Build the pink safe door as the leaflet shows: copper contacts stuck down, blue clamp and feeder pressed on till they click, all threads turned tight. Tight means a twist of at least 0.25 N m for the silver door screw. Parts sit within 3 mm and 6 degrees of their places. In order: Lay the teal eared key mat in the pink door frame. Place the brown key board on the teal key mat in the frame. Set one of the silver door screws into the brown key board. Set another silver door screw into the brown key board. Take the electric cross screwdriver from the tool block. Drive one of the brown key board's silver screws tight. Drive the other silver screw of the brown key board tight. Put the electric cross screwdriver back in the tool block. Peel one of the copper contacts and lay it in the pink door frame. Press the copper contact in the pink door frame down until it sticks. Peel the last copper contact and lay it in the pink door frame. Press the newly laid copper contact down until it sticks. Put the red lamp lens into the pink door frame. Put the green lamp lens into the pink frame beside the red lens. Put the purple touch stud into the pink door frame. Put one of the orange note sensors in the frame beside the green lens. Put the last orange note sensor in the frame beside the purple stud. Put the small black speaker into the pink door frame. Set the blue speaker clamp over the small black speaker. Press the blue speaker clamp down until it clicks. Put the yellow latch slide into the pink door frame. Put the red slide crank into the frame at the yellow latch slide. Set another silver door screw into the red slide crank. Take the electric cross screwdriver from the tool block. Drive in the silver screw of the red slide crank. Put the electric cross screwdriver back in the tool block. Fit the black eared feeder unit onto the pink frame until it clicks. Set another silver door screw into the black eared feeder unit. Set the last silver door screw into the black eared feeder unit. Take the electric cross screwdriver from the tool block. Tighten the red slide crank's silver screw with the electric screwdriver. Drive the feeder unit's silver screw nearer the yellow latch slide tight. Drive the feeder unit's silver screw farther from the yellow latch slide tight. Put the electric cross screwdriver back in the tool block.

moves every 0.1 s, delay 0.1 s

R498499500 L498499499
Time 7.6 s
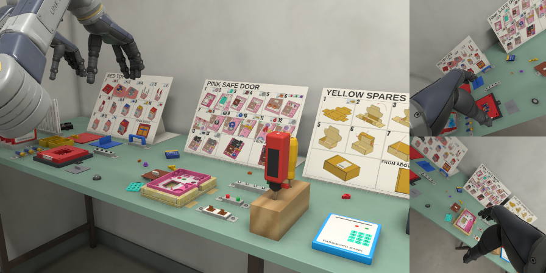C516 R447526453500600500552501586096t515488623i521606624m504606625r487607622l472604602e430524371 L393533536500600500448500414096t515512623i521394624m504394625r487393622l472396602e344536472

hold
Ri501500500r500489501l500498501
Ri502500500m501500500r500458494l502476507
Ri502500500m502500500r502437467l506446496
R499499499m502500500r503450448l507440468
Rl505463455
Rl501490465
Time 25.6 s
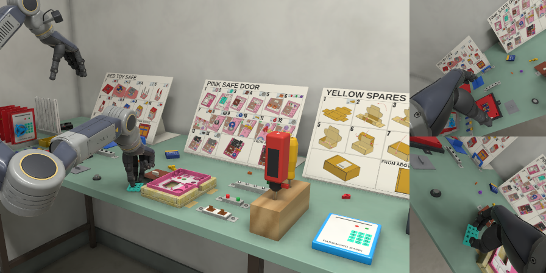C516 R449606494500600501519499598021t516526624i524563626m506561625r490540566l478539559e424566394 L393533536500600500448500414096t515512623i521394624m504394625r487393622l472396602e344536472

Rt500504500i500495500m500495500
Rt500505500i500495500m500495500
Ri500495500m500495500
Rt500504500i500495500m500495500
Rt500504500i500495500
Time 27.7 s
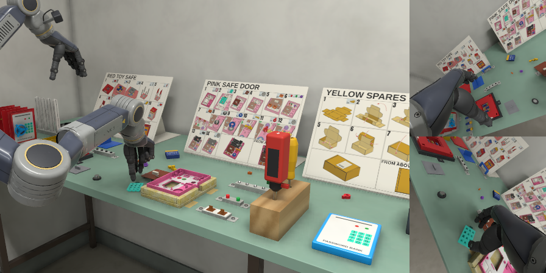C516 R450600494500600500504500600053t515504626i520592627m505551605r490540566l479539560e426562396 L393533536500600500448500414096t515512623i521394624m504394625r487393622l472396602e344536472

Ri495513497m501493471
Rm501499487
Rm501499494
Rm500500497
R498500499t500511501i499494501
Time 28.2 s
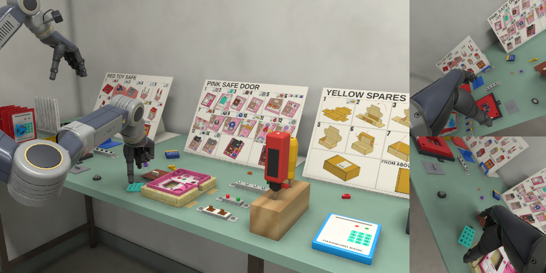C516 R450600494500600500504500600071t515488623i515605624m506544575r490540566l479539560e426562396 L393533536500600500448500414096t515512623i521394624m504394625r487393622l472396602e344536472

R498501499t500516501i499489502
R499502499t500514498i500486499
R499503500t500510493i500487494e501498500
R499504500i500491492
R499503500t500503495i500496493
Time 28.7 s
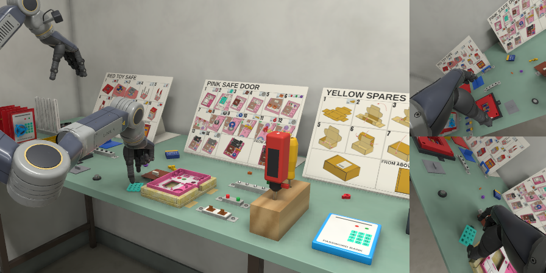C516 R450602494500600500504500600042t515508619i515585620m506544574r490540566l479539560e426562395 L393533536500600500448500414096t515512623i521394624m504394625r487393622l472396602e344536472

R498503499t500503498i500499500
R498504499t498501498i500500499
R499504500
R499504500t500499499
R498503500
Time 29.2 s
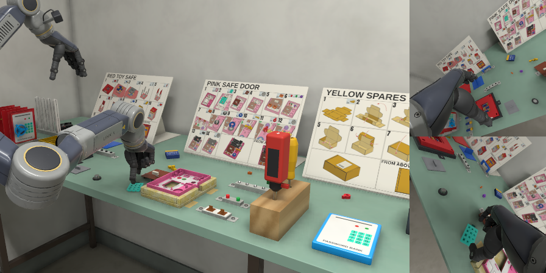C516 R450605494500600500504500600039t514509616i515584617m506544574r490540566l479539560e426563396 L393533536500600500448500414096t515512623i521394624m504394625r487393622l472396602e344536472

R499502499
hold
hold
hold
R498499500
hold
hold
R499499500
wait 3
R500501499t500502500i500499500
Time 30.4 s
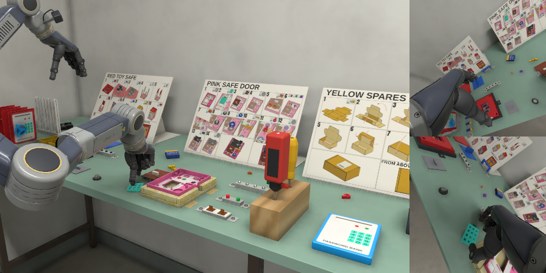C516 R450605494500600500504500600040t515509616i515584617m506544574r490540566l479539560e425564396 L393533536500600500448500414096t515512623i521394624m504394625r487393622l472396602e344536472

R502503498t501507499i501493499m500500499r500500498l500500499
R504505497t500503500i500497500m500499500r500501500l501500500
R504505496t501508499i501492499m500500498r500501498l500500498
R503505497t501512498i501488497m500500497r500500497l501500497
R502505498t501513498i501488497m500500497r500500497
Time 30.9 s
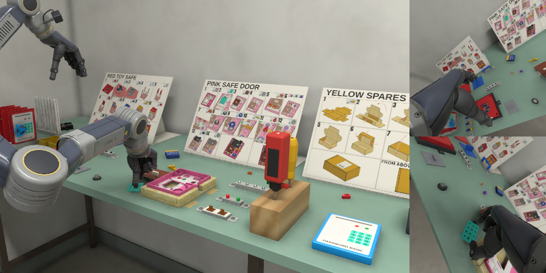C516 R452608493500600500504500600025t516519614i516574615m506544572r490541564l479539558e425565395 L393533536500600500448500414096t515512623i521394624m504394625r487393622l472396602e344536472

R500504499t500492499i499509499m500500502r500500502l500500502
R499504499t499487500r500500502l500500502
R498503499m500500503r500500502
R499503500r500500501l500500501
R499503500t499498500
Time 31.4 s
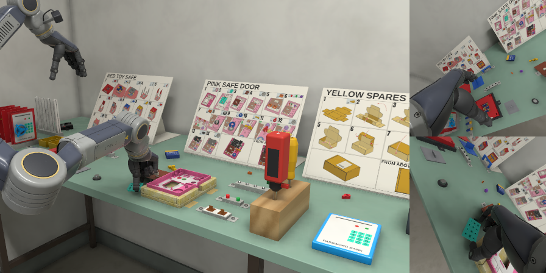C516 R452611493500600500504500600037t515511614i515582614m506543574r490540565l479539559e424566395 L393533536500600500448500414096t515512623i521394624m504394625r487393622l472396602e344536472

R499503500
R499502499t501500500
hold
hold
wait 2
R498502500t501505494i501495494
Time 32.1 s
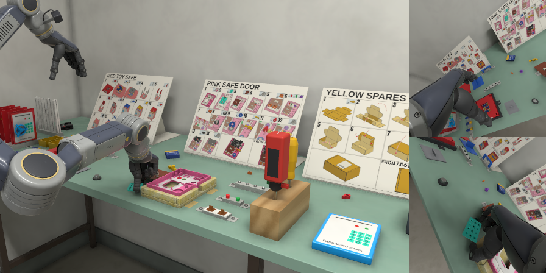C516 R452611493500600500504500600037t515511613i515582614m506543574r490540566l479539559e424566395 L393533536500600500448500414096t515512623i521394624m504394625r487393622l472396602e344536472

hold
Ri501496495
Rt499499502i499500501
Rt500501503i500498501m500500498r500500499l500500499
Rt500502502m500500497r500500497l501500497
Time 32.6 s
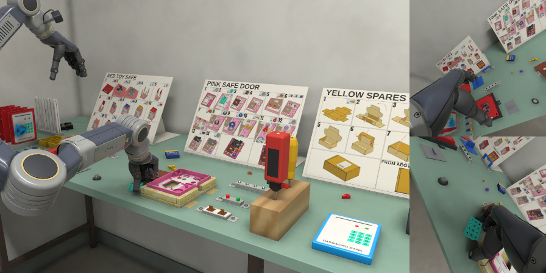C516 R452612493500600500504500600031t515515610i516578610m506544573r490540565l478539559e424566395 L393533536500600500448500414096t515512623i521394624m504394625r487393622l472396602e344536472

R499500499m500500497
Rt500502499i500498499m500500497r500500497l501501497
R499501500m500500497r500500497
R499501500m500500497l500501498
R499501499m500500497r500501498
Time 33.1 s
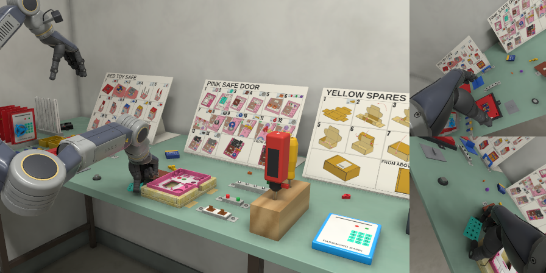C516 R452612493500600500504500600030t515515609i516578609m506544567r491541560l479540554e424567396 L393533536500600500448500414096t515512623i521394624m504394625r487393622l472396602e344536472

R499501499l500501499
Rr499501499
Rl500500499
R499501500
hold
R499501499
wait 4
R499500499
R499499499
hold
R499498500t500502499
hold
R499498500
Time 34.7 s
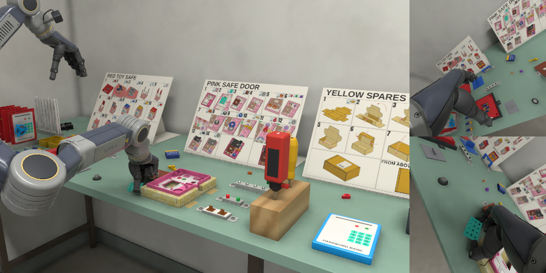C516 R452612493500600500504500600030t515516609i516578609m506544567r490541559l478541553e424567396 L393533536500600500448500414096t515512623i521394624m504394625r487393622l472396602e344536472

R499498499i500498499
R498497499
Rt500502500
R499497500
R499495500
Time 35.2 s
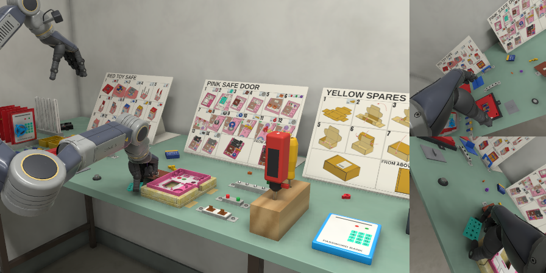C516 R452611492500600500504500600030t515516609i516577608m506544567r490541559l478541553e424566395 L393533536500600500448500414096t515512623i521394624m504394625r487393622l472396602e344536472

R499493500
R499491500
R498491500
R498491500
R499492499t500503498i500498499e503494500
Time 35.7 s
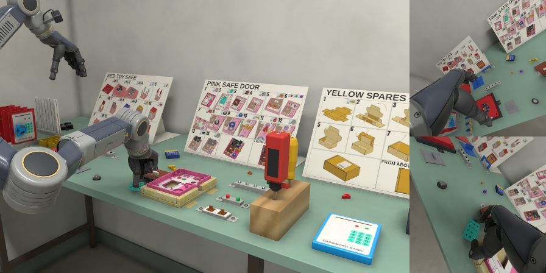C516 R452607493500600500504500600027t516517609i516576608m506544567r490541559l478541553e425565395 L393533536500600500448500414096t515512623i521394624m504394625r487393622l472396602e344536472

R499494499i500498499
R499496500t501501498i501495500m500500508r500499507l501498506
Rt501504499
Ri500496501l500499505
Ri500495500
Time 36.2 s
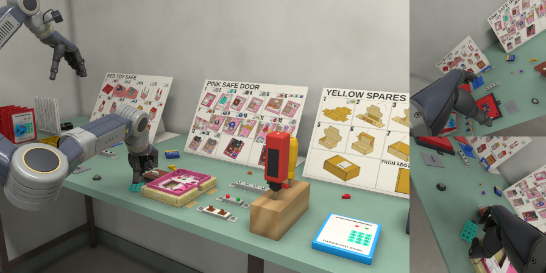C516 R452606493500600500504500600020t516522606i517570608m506543574r490540566l479539559e425564395 L393533536500600500448500414096t515512623i521394624m504394625r487393622l472396602e344536472

Ri500495500
Rt501503500i501495500
Rt501503500i501495500
Rt501504500i501495500
Rt500504500i500495500
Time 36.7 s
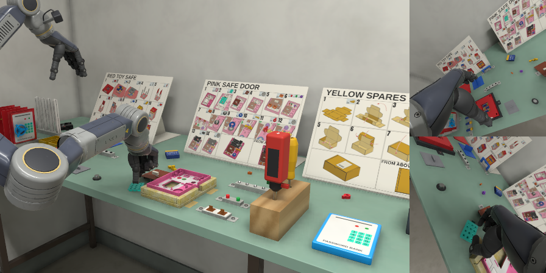C516 R452606493500600500504500600011t517527606i518562608m506543575r490540566l478539560e425564395 L393533536500600500448500414096t515512623i521394624m504394625r487393622l472396602e344536472

Rt500504500i500495500
Rt500504500i500495500
Rt500504500i501495500
Rt500504500i501495500
Rt500504500i501495500
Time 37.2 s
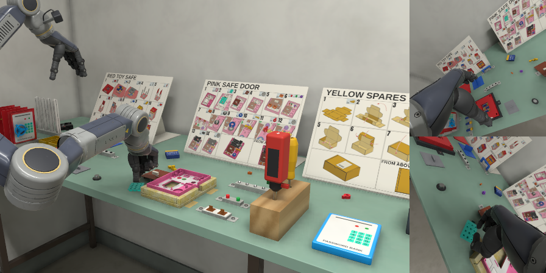C516 R452606493500600500504500600002t517533607i519555608m506544575r490540566l478539560e425564395 L393533536500600500448500414096t515512623i521394624m504394625r487393622l472396602e344536472

Rt500504500i500495500
Rt500501500i499502500
R498499500t500492500i498515499
R497499500t499483500i497522499
R496500501t498481506i497527508
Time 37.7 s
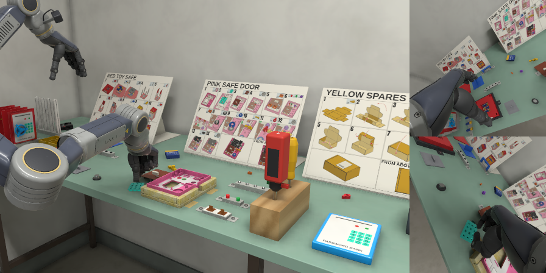C516 R452606493500600500504500600012t517527607i517566608m506544575r490540566l478539560e425564395 L393533536500600500448500414096t515512623i521394624m504394625r487393622l472396602e344536472

R495500501499499500500t497482510i498519510
R495500501t497488509
R495501501
R495502501
R496502501500499499500
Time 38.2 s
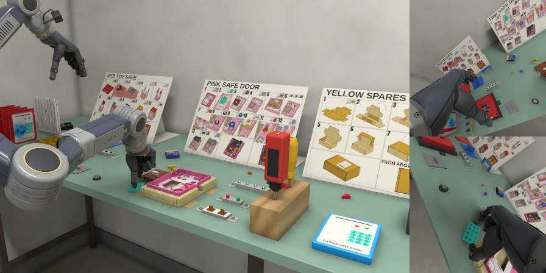C516 R450607493500600499503501600040t514509617i515585618m506544575r490540566l478539560e425564396 L393533536500600500448500414096t515512623i521394624m504394625r487393622l472396602e344536472

R497503500t502500500
R498503500500500500500
R499503500
R499503500
R499504499
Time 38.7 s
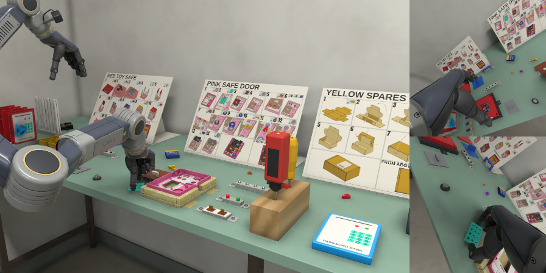C516 R450609494500600499502501600040t515509617i515585618m506544575r490540566l478539560e424565396 L393533536500600500448500414096t515512623i521394624m504394625r487393622l472396602e344536472

R499504499
R499503499
hold
hold
R499501500t500499500
hold
Rt499499500i499501501
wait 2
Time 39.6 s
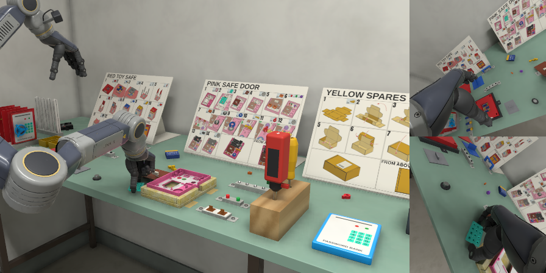C516 R450610494500600499502501600041t515508617i515584618m506544575r490540566l478539560e424566396 L393533536500600500448500414096t515512623i521394624m504394625r487393622l472396602e344536472

R499502499t500501499i500500498
R499503499t500505492i500496492
R499503499t501506492
R499502500t501505493i501496493
R499501500t500501501i500499501
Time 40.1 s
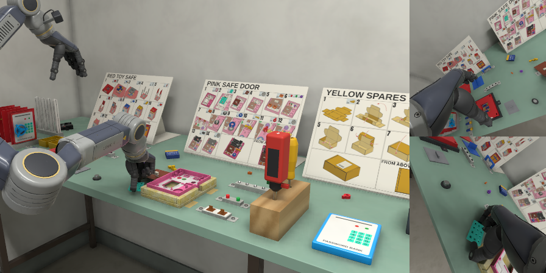C516 R450612494500600499502501600034t515513609i515581610m506544575r490540566l478539560e424566396 L393533536500600500448500414096t515512623i521394624m504394625r487393622l472396602e344536472

Rt499502503i500496502m500500498r500500498l501501498
R498501499t499503503m500500497r500500497
R499503499i501496500m500500497l501500497
R499504499t501503501m500500497r500500497l500500497
R499505499m500500497r500500497
Rm500500497r500500497l500500498
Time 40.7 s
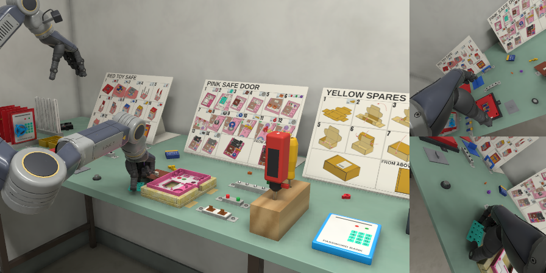C516 R450611494500600499502501600033t515514611i515580612m506544571r490540562l479539556e424566396 L393533536500600500448500414096t515512623i521394624m504394625r487393622l472396602e344536472

Rm500500497r500501497l501501498
hold
Rm500501498l500501499
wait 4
R498504499
R498503499
R499502499
hold
